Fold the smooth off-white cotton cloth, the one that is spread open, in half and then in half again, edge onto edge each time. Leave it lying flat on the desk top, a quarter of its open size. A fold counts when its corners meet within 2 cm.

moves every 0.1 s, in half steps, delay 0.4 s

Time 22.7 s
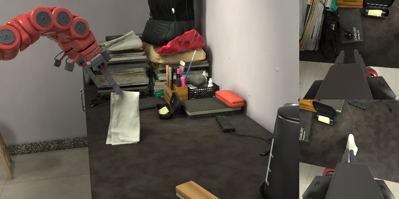C517 R472581543547587516531500405004e403531500 L444591621547587516533500405032e370536582

R465588590
R467582590
R466576580
R473556563
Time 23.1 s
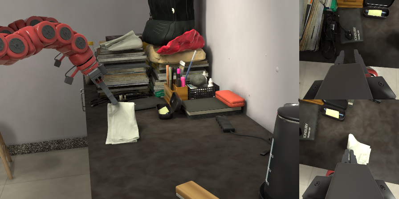C517 R466595560547587516531500405004e401537512 L444591621547587516533500405032e370536582

R480538542
R490518522
hold
hold
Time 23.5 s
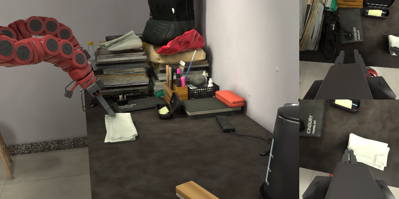C517 R461611575547587516531500405004e398542527 L444591621547587516533500405032e370536582

hold
hold
hold
hold
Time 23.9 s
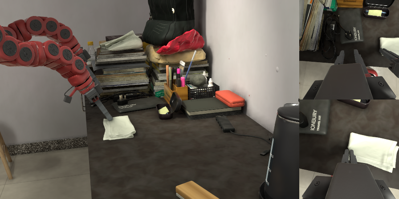C517 R459616581547587516531500405004e397543532 L444591621547587516533500405032e370536582

R501498497
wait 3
R501486496499500498500
R502468493
R509438489
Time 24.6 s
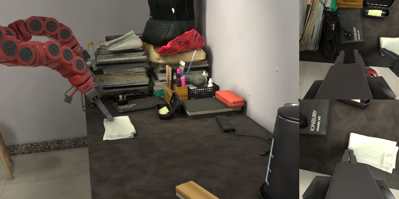C517 R459616581547587516531501405004e397543532 L444591621547587516533500405032e370536582

R513410488e517476480
R517388486498500501500
R515374493
R513366502
R509366514
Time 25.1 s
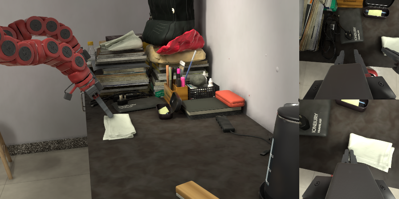C517 R460611580548586516531500405004e397542530 L444591621547587516533500405032e370536582

R503374524
R499388530
R495414531
R495442525
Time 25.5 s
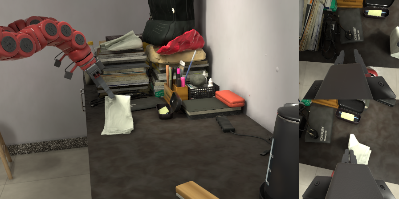C517 R463591579548586516532500405004e401536528 L444591621547587516533500405032e370536582

R497468516
R497486505
hold
hold
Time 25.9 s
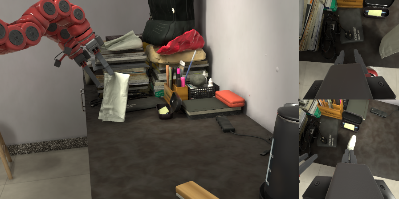C517 R463571583548587516532500405004e404529534 L444591621547587516533500405032e370536582

hold
hold
hold
hold
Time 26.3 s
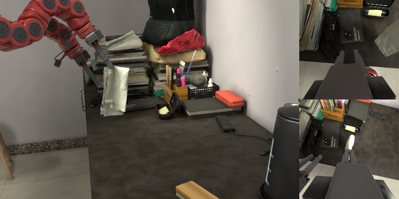C517 R463567585548587515532500405004e405527537 L444591621547587516533500405032e370536582

R496498499
hold
hold
hold
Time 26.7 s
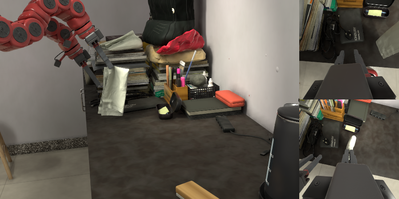C517 R463567585548587515531499405004e405527537 L444591621547587516533500405032e370536582

hold
R505504488
R510510472502500499500
R519522446
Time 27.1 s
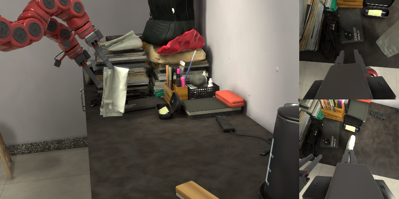C517 R462567585548587515531499405004e405527537 L444591621547587516533500405032e370536582

R526532423
R533542404
R536548393e499520410
R534558387
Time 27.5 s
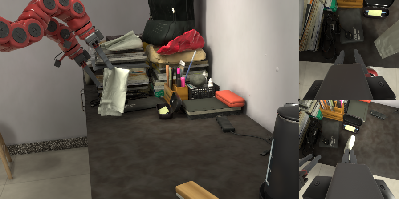C517 R463568584548587515531500405004e405527535 L444591621547587516533500405032e370536582

R536562393
R534572395
R532578402
R530584407
